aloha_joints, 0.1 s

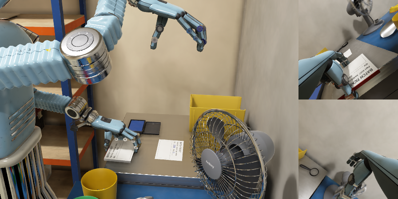R joints 97 21 -42 90 43 -111 67, 553 92 476, 0 0 -100, 100 0 0, 108, tips 16 23 126, 25 155 127, 7 155 127, -11 156 122, -28 156 103. L joints -31 30 -8 127 4 -36 24, 342 256 9, 11 0 -99, -99 2 -11, 100, tips 16 -31 126, 26 -148 127, 7 -148 127, -9 -62 63, -21 -62 55. Torso joints 446. Camera 573 -802 689, -10 91 -40, 99 11 0
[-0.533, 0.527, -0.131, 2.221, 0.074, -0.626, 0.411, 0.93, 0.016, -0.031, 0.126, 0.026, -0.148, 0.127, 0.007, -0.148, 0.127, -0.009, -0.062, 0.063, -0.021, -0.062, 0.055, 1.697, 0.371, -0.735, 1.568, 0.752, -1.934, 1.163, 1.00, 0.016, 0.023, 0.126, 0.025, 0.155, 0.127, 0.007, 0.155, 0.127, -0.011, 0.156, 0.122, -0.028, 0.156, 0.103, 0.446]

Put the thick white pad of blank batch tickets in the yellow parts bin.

[-0.525, 0.545, -0.123, 2.245, 0.095, -0.664, 0.416, 0.79, 0.016, -0.034, 0.127, 0.025, -0.144, 0.128, 0.007, -0.143, 0.128, -0.010, -0.062, 0.060, -0.021, -0.062, 0.052, 1.697, 0.370, -0.735, 1.568, 0.752, -1.934, 1.163, 1.00, 0.016, 0.023, 0.126, 0.025, 0.155, 0.127, 0.007, 0.155, 0.127, -0.011, 0.156, 0.122, -0.028, 0.156, 0.103, 0.446]
